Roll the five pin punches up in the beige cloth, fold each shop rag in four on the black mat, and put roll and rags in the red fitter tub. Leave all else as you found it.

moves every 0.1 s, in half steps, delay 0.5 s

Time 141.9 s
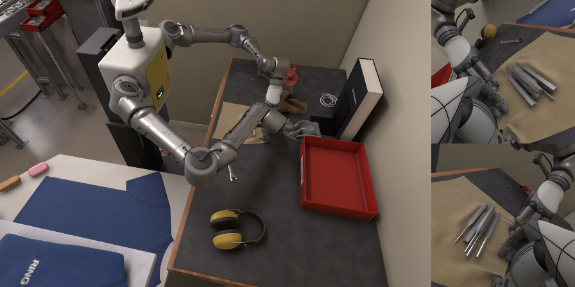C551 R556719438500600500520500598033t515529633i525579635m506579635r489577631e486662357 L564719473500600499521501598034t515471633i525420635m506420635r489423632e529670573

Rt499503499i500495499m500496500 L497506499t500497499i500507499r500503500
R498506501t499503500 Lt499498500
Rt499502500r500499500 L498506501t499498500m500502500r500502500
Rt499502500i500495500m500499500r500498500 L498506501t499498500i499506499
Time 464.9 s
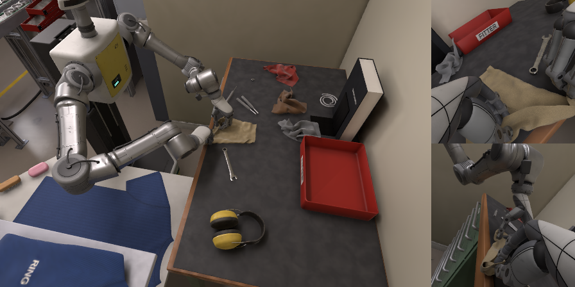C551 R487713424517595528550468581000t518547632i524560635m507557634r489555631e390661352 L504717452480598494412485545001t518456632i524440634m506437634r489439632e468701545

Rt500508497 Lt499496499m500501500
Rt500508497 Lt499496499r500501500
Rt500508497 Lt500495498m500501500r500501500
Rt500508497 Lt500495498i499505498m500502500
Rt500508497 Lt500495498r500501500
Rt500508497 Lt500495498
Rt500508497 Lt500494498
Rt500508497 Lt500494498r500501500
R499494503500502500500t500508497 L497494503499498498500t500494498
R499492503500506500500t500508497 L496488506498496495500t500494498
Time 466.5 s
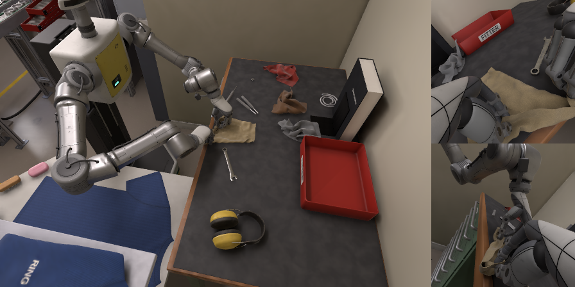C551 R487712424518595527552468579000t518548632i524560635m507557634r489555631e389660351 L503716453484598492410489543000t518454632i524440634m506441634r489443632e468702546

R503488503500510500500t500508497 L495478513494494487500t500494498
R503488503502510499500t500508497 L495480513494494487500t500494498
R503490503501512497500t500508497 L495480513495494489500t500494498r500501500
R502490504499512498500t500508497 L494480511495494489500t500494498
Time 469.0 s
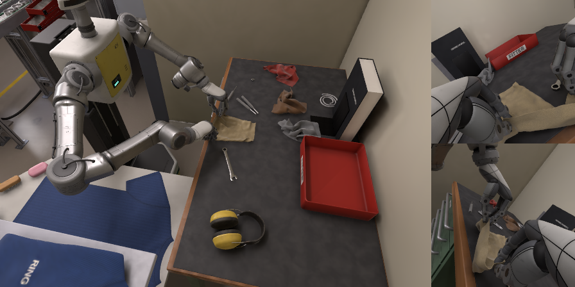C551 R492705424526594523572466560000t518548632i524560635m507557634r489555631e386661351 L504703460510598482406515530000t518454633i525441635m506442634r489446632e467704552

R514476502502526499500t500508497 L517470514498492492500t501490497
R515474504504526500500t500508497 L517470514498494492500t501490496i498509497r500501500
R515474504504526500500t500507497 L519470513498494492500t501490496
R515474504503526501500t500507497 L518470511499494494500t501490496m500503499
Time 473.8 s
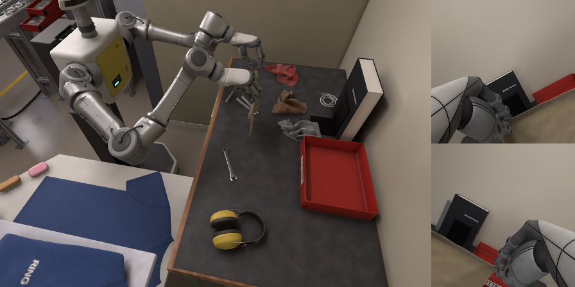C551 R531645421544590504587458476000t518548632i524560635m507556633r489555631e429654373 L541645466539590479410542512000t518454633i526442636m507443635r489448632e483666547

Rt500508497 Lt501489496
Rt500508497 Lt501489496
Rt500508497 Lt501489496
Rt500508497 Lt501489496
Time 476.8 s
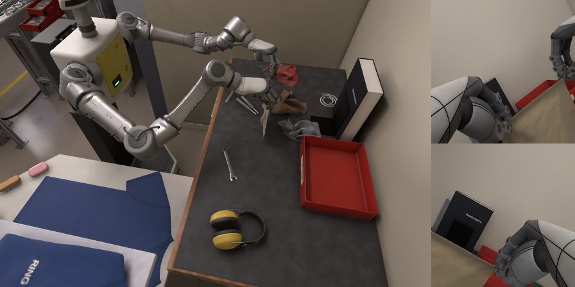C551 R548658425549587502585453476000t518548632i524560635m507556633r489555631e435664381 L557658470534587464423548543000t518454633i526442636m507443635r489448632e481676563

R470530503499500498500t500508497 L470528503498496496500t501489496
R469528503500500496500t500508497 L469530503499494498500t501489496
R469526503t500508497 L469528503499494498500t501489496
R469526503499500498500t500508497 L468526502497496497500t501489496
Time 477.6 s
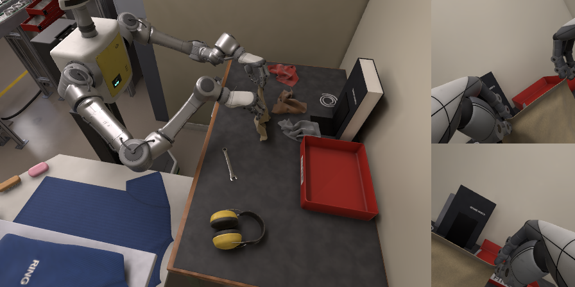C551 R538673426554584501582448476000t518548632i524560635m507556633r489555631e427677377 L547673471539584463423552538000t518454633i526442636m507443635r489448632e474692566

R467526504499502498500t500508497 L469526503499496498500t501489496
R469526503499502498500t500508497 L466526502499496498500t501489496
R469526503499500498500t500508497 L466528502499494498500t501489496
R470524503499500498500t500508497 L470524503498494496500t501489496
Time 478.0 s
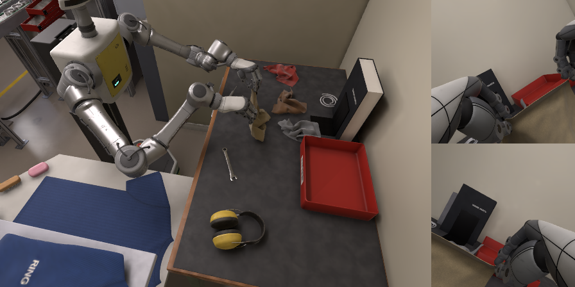C551 R532678426556583501581446476000t518548632i524560635m507556633r489555631e422681374 L541679471541583463423554536000t518454633i526442636m507443635r489448632e470700567

R475520503501500497500t500508497 L475520503t501489496
R479514503501500497500t500508497 L479516503499498498500t501489496
R484510503499500498500t500508497 L484510503t501489496
R490506502t500508497 L488506503t501489496
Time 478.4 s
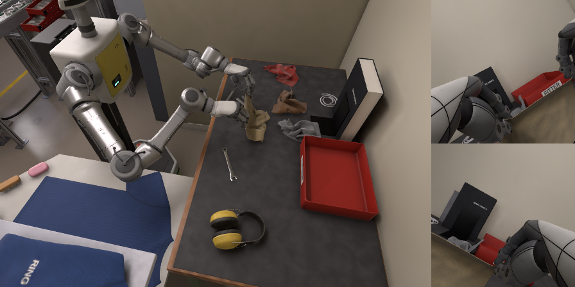C551 R525685427557582500580445476000t518548632i524560635m507556633r489555631e416687373 L534684471544582463423555532000t518454633i526442636m507443635r489448632e465707567

R495504502t500508497 L495502502t501489496
Rt500508497 Lt501489496
Rt500508497 Lt501489496
Rt500508497 Lt501489496
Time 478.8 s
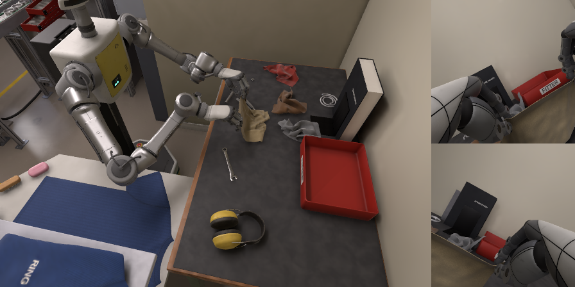C551 R521689427559581500578443475000t518548632i524560635m507556633r489555631e412690372 L530689471546581464423557530000t518454633i526442636m507443635r489448632e461711567

Rt500508497 Lt501489496
Rt500508497 Lt501489496
R498496501t500508497 Lt501489496
Rt500508497 Lt501489496
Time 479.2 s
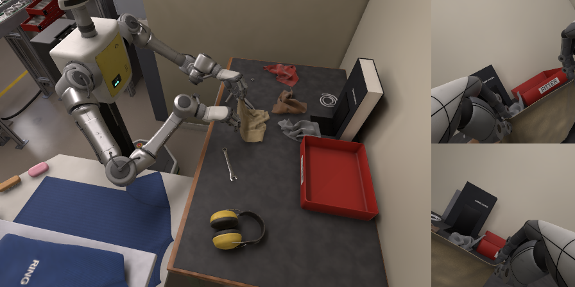C551 R520690427559581500578443476000t518548632i524560635m507556633r489555631e412691372 L529690472546581464423557530000t518454633i526442636m507443635r489448632e461712567

Rt500508497 Lt501489496
Rt500508497 Lt501489496
Rt500508497 Lt501489496
Rt500508497 Lt501489496
Rt500508497 Lt501489496
Rt500508497 Lt501489496
Rt500508497 Lt501489496
R495500502t500508497 L495500502t501489496
R492504502t500508497 L492504502500498500500t501489496
R487510501t500508497 L486510502t501489496e495508502
R481514502499498498500t500508497 L481514502499498498500t501489496e491512504
R477518504t500508497 L477518504499496498500t501489496
R473522504499498498500t500508497e478512495 L473522504t501489496
R471524504t500508497e475514494 L471524504499496498500t501489496
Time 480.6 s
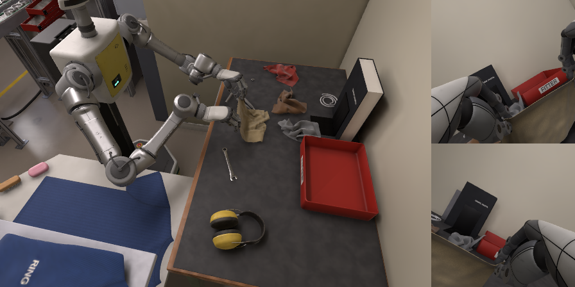C551 R519690427559581500578443476000t518548632i524560635m507556633r489555631e411691372 L528690472546581464423557530000t518454633i526442636m507443635r489448632e461712567

R471526504499498498500t500508497e474518496 L471526504t501489496
R473526504t500508497e474518496 L472526502499496498500t501489496
R473526504499498498500t500508497e474518496 L470526503499496498500t501489496
R470526503t500508497e472518497 L471526504499496498500t501489496
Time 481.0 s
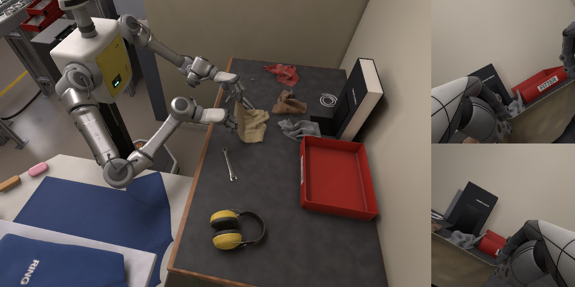C551 R516694427559580500578442477000t518548632i524560635m507556633r489555631e407694371 L524694472548581465423558528000t518454633i526442636m507443635r489448632e457716568

R470526503501498497500t500508497e472516497 L471526504t501489496
R471524504t500508497e471518498 L471524504499496498500t501489496
R471524504499498498500t500508497e471520500 L470524503499496498500t501489496
R471522504499498498500t500508497e473516499 L469522503499496498500t501489496
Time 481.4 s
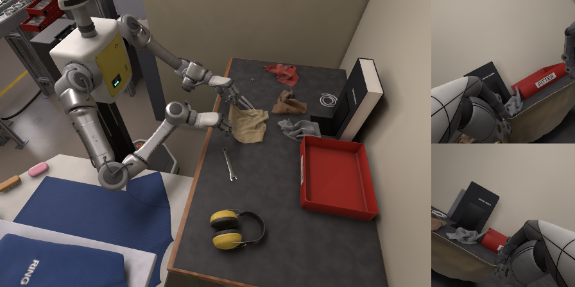C551 R510699428561580500578441478000t518548632i524560635m507556633r489555631e401698370 L519699472550580466423559525000t518454633i526442636m507443635r489448632e451722568

R469522505499498498500t500508497e471514498 L469522505499496498500t501489496
R468520506499498498500t500508497e471514498 L468520506499498498500t501489496
R466518507499498498500t500508497e471514498 L465516505499498498500t501489496
R465516505499498498500t500508497e470512496 L465516505499498498500t501489496
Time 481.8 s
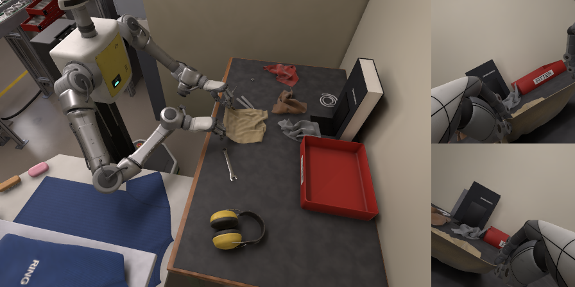C551 R504705428562579501577440479000t518548632i524560635m507556633r489555631e394702369 L513705473552579467423560523000t518454633i526442636m507443635r489448632e445727568

R465514505499498498500t500508497e468510497 L463514506499498498500t501489496
R463512506501498497500t500508497e469508499 L463512506499498498500t501489496
R464512508t500508497 L463512506499498498500t501489496
R468510506499498498500t500508497 L468512506499498498500t501489496
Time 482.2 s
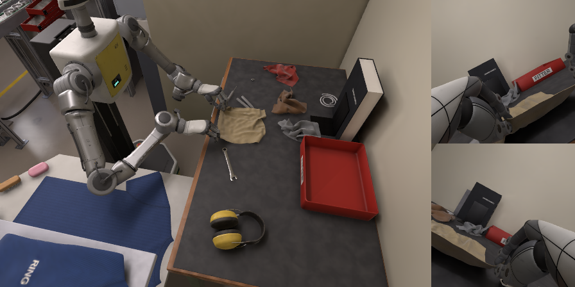C551 R497710429563578502576439480000t518548632i524560635m507556633r489555631e387705368 L506710474554578468424561521000t518454633i526442636m507443635r489448632e439731569

R472508506t500508497 L472510506499498498500t501489496
R478506506t500508497 L478506506t501489496
R485504505499500498500t500508497 L485504505500498500500t501489496
R491502504t500508497 L491502504t501489496
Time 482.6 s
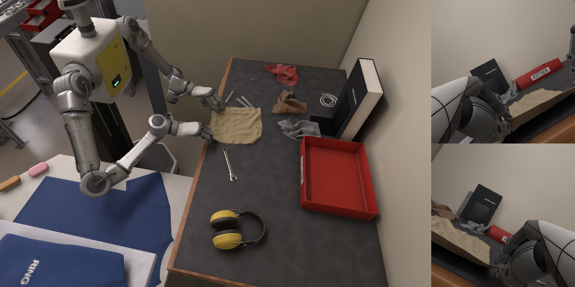C551 R489713430564577503576437481000t518548632i524560635m507556633r489555631e380707368 L498713474555577468424562519000t518454633i526442636m507443635r489448632e433735570

R496500502t500508497 Lt501489496
Rt500508497 Lt501489496
Rt500508497 Lt501489496
Rt500508497 Lt501489496
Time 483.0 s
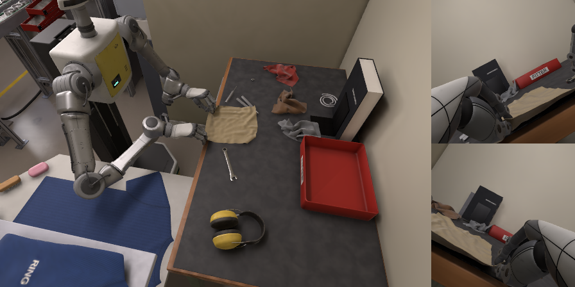C551 R484715431565576503575436482000t518548632i524560635m507556633r489555631e375709368 L493715475557576468425563518000t518454633i526442636m507443635r489448632e428737570

Rt500508497 Lt501489496
Rt500508497 L498500501t501489496
R497502503t500508497 L498502501t501489496
R497504503t500504498i500495498m500501500r500502500 L497504503t500493497i498506498m499501499r500497500
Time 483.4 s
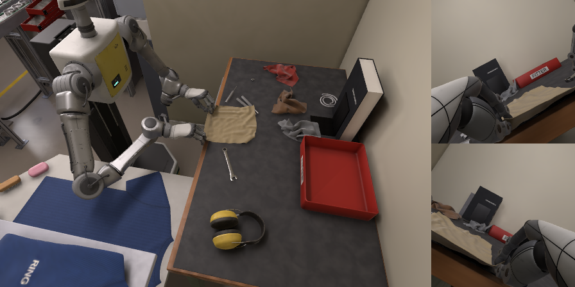C551 R484716431565576503575436482000t518548632i524560635m507556633r489555631e375709368 L492716475557576469425563517000t518454633i526442636m507443635r489448632e428737570

R496506502t498494500i500502499m500507501r500509500 L497506503t499503500i499498500m500494500r500489501
R496508502t497485502i500509501m500513502r500515501 L497508503t498513501i499490500m500488500r500485500
R497508503t497484502i500511501m500513502r500510500 L496508502t497515501i500487500m500487500
R497506503t498487502r500509500 L496506502t498513501m500491501r500492499
Rt499495500 L497504503t499506500i500495500r500494500
R499500503i500501500 L499502503
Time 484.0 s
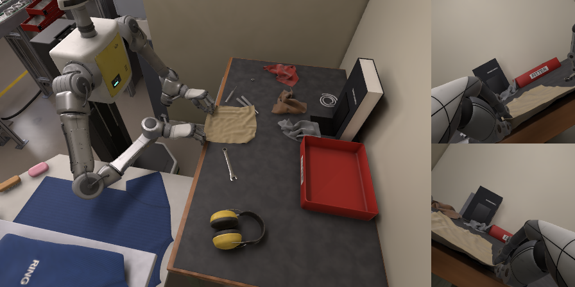C551 R483717431565576503575436482000t518545632i525561634m507560634r489559631e374709368 L492717475557576469425563517000t518455633i525441636m506440635r489442632e427737571

hold
hold
hold
hold
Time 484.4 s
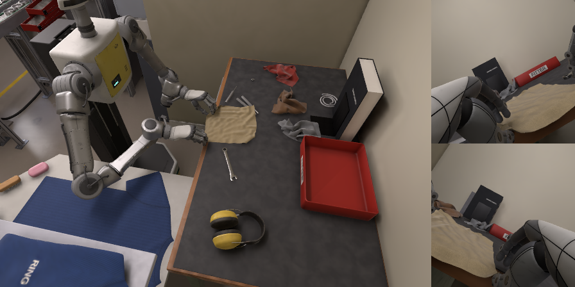C551 R483719431565576503575436482024t515531634i525571636m507571636r489570631e373710369 L492718475557576469424563517024t515469634i525429636m507429635r489432631e426738571

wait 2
B499501500
B492507500
L497498503 B480516500
B469525500
B461531500
B457534500
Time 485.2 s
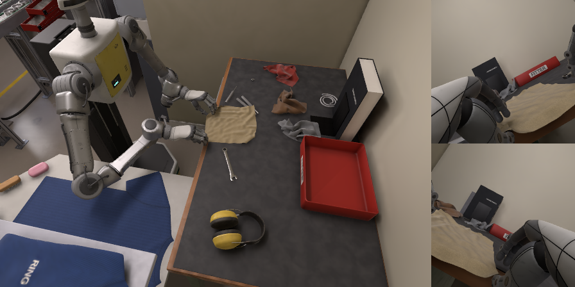C551 R483719431565576503575436482024t515531634i525571636m507571636r489571631e373710369 L492719475557576469425563517024t515470634i525429635m507429636r489429632e426738571

B458534500
B462531500
B470524500
B480515500
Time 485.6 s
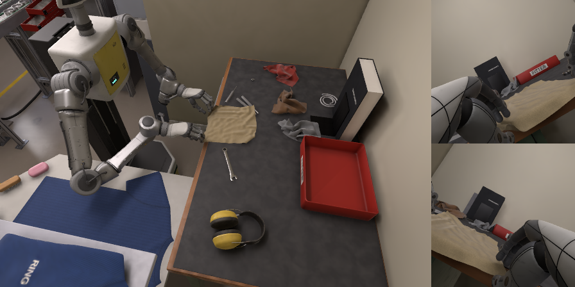C551 R475719441565576503575436482024t515531634i525571636m507571636r489571631e363711381 L484719485557576469424563517024t515470634i525429635m507429636r489429632e416738584

L501500497500500500500 B492506500
hold
hold
hold
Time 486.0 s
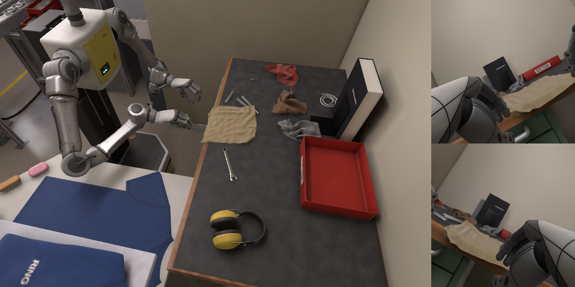C551 R461718459565576503575436482024t515531634i525571636m507571636r489571631e350710398 L470718503557576469425563517024t515470634i525429635m507429636r489429632e403738600

hold
hold
hold
L500500500
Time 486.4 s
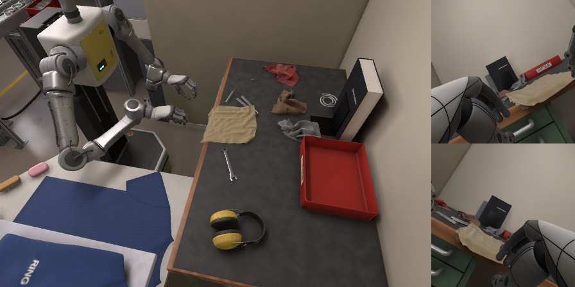C551 R459719461565576503575436482024t515531634i525571636m507571636r489571631e349710400 L468719506557576469425563517024t515470634i525429635m507429636r489429632e401738602

hold
hold
hold
L503504507503500501500
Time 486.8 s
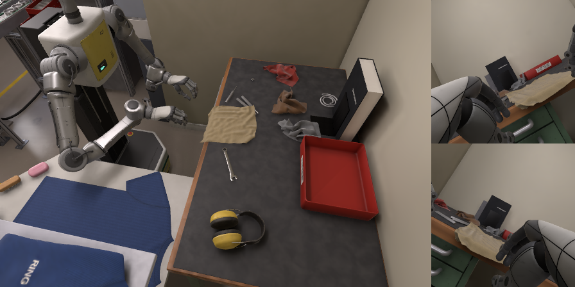C551 R458718462565576503575436482024t515531634i525571636m507571636r489571631e349710400 L467718506557576468425563517024t515470634i525429635m507429636r489429632e401738602

L516516515511500504500e499500503
L530534528519500507500e494502505
L542550544527500512500e491502509
L551566563535502515500e491504513
L555580578540506519500e488504517
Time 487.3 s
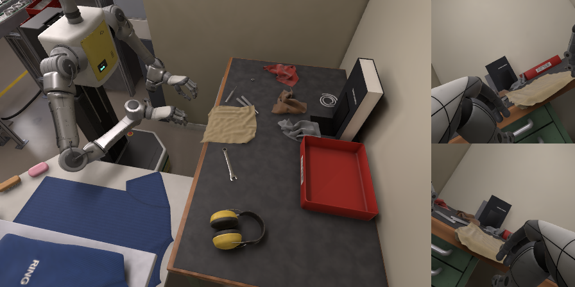C551 R459719461565576503575436482024t515531634i525571636m507571636r489571631e349710400 L467719506557576469425563517024t515470634i525429635m507429636r489429632e401738602

L558590592543510522500e484504518
L554596607543514527500e482502519
L545600618539518528500e481504520
L536600627536524530500e480504523
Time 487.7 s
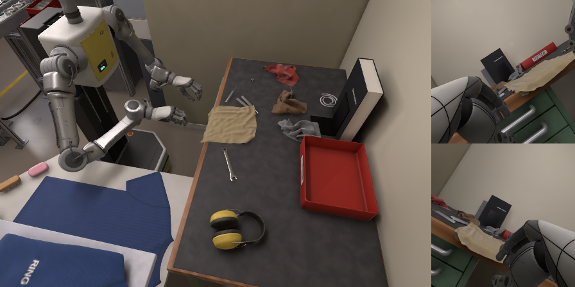C551 R459719461565576503575436482024t515531634i525571636m507571636r489571631e349710400 L475728514551584482421554528024t515470634i525429635m507429636r489429632e400738604

L525596632529528529500e478502523
L515588629521530526500e479502525
L506580623514532520500e478502523
L498570615507532515500e478502523
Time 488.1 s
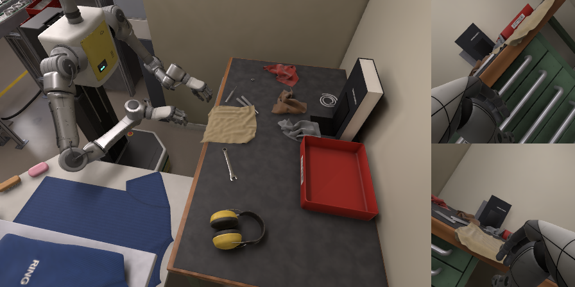C551 R459719461565576503575436482024t515531634i525571636m507571636r489571631e349710400 L486749535534594506417527548024t515470634i525429635m507429636r489429632e396739609

L493558604501530511500e479500521
L491548592496526506500e482500519
L492536578496522500500e483500516
L490528564495518498500e486500513
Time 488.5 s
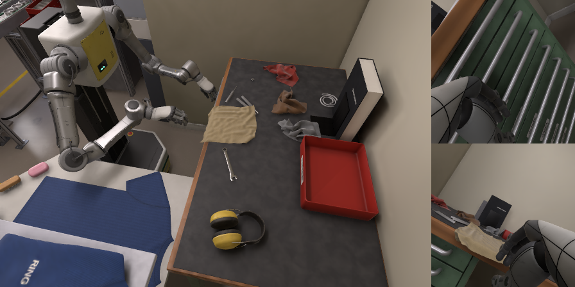C551 R459719462565576503575436482024t515531634i525571636m507571636r489571631e349710400 L491770564517597519427500568024t515470634i525429635m507429636r489429632e391739615

L491518548495514498500e490498511
L493512534497508497500e494498507
L498504519499504498500e497500503
hold
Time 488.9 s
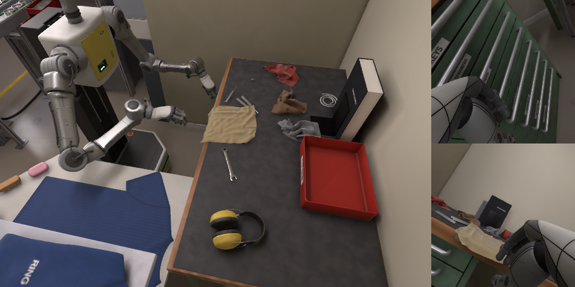C551 R459719462565576503575436482024t515531634i525571636m507571636r489571631e349711400 L490783585515598515444496583024t515470634i525429635m507429636r489429632e386740619

L498498501
hold
hold
hold
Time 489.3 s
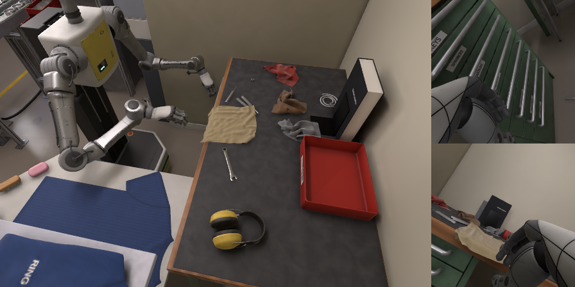C551 R459719462565576503575436482024t515531634i525571636m507571636r489571631e349710400 L488787595518598510451500587024t515470634i525429635m507429636r489429632e384739621

hold
L499500498
hold
L499498498
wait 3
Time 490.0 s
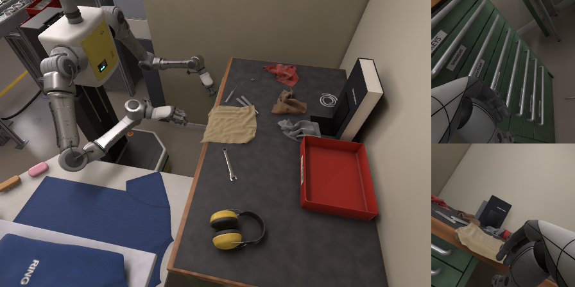C551 R459719462565576503575436482024t515531634i525571636m507571636r489571631e349711400 L488787595518598510452500588024t515470634i525429635m507429636r489429632e384739621

R500500500
R504508500497500503500
R511520499491498509500e511508510
R517532499485496511500e515516518
R524546500481494515500e520522524
R532558503477492522500e529526529
R536570506473488528500e536528536
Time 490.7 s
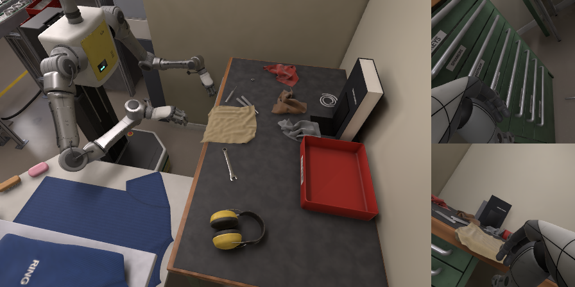C551 R459719462565576503575436482024t515531634i525571636m507571636r489571631e349711400 L488787594518598510452500588024t515470634i525429635m507429636r489429632e384739621

R537578509470484531500e539530542
R537582518468478532500e544530548
R537586527469472534500e546532554
R535588537472464535500e549532559
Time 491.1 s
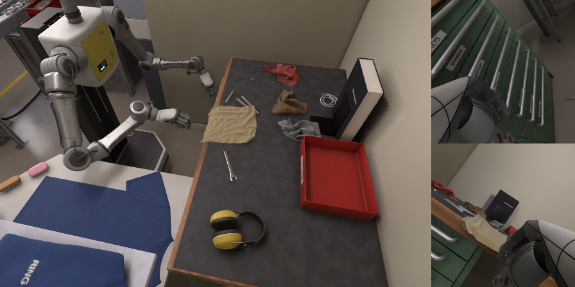C551 R464728461557582495582443493024t515531634i525571636m507571636r489571631e353715404 L488787594518598510452500588024t515470634i525429635m507429636r489429632e384739621

R531588548474458534500e550528565
R526584561477452532500e551526569
R522578571482446528500e550522572
R517570580487442524500e548518572
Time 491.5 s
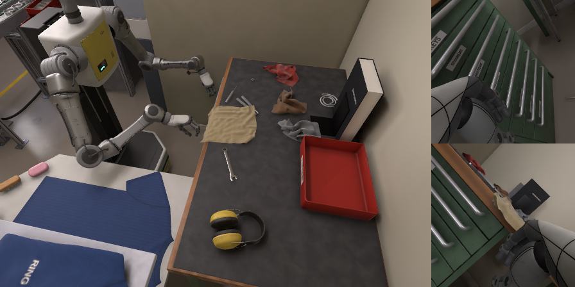C551 R471746464538591482592464516024t515531634i525571636m507571636r489571631e363722415 L488787594518598510452500588024t515470634i525429635m507429636r489429632e384739621

R511562587491442519500e546512571
R507554593498442514500e544510572
R506544594502444510500e541506569
R501534594505448506500e536502565
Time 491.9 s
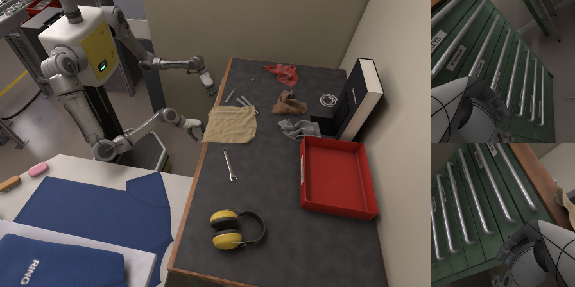C551 R478766475522594474586494550024t515531634i525571636m507571636r489571631e373728429 L488787594518598510452500588024t515470634i525429635m507429636r489429632e384739621

R497526589505452502500e531500558
R495518581506458499500e528498551
R497512570508466498500e523498545
R494508555508472498500e518498536
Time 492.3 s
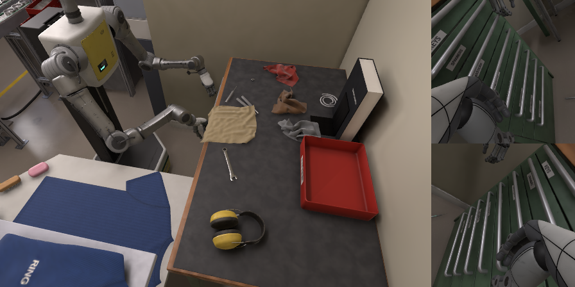C551 R480780494519596478557507582024t515531634i525571636m507571636r489571631e382730445 L489787595518598510452500588024t515470634i525429635m507429636r489429632e384739621

R494504540508480498500e513496525
R496500524506488499500e509496516
R496498511
hold
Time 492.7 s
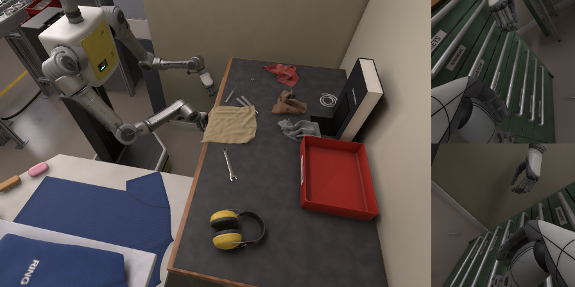C551 R481786516524597490523504597024t515531634i525571636m507571636r489571631e388730456 L489787595518598510452500588024t515470634i525429635m507429636r489429632e384739621

R497498499500500500500
hold
hold
hold
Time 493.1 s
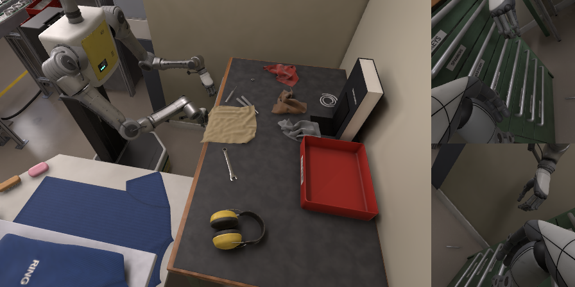C551 R480787522525597497513500599024t515531634i525571636m507571636r489571631e390730460 L488787595518598510452500588024t515470634i525429635m507429636r489429632e384739621

R499500498
R498500496
R498498496
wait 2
Li500499500
Lt499506502i500492502m499506496r500502499
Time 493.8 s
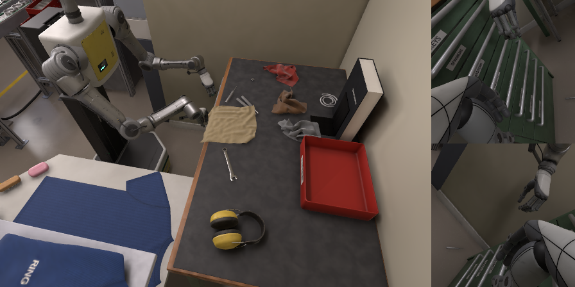C551 R480787522525597497513500599024t515531634i525571636m507571636r489571631e390730460 L489787595518598510452500588024t515470634i525429635m507429636r489429632e384739621

Lt496519503i497477503m499519480r499516489
Lt495532501i497466501m499524461r500528468
Lt495533497i493470497m500517454r500523453
Lt497523496i494481496m501505466r501512456
hold
Lm501499494r501501490
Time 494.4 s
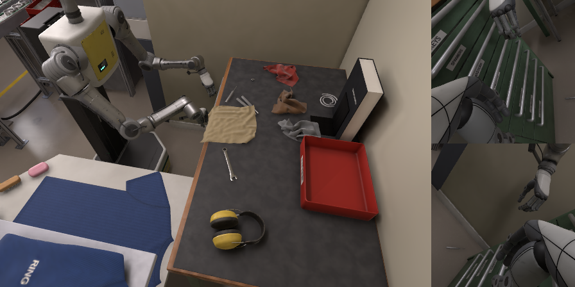C551 R480787522525597497513500599024t515531634i525571636m507571636r489571631e390730460 L489787595518598510452500588031t514476636i524420638m506437630r489434629e384739621

Lr500499495
Lr500499496
Rt499493502i500508502m499495496r500498499
Rt496480503i497522503m499481480r499484489
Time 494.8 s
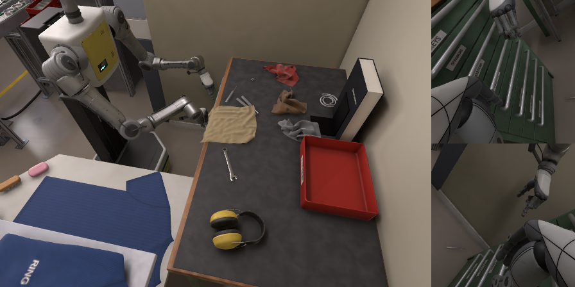C551 R480787522525597497513500599024t515531634i525571636m507571636r489571631e390730460 L489787595518598510452500588070t509509633i517391635m506453582r489458577e384739621

Rt495469501i494532500m500476461r499474470
Rt495468498i494531497m501483455r500475450
Rt496477496i494521495m501495466r501488454
Rr501499472
